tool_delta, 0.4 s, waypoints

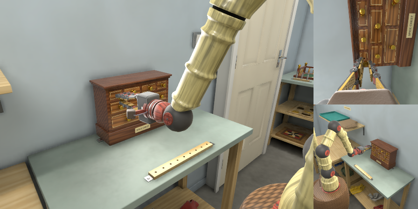R -124 252 728, -66 8 75, 5 100 -6, 15. Base. Camera 462, 0 35 94, 100 0 0

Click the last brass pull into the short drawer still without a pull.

R502498514507504499492
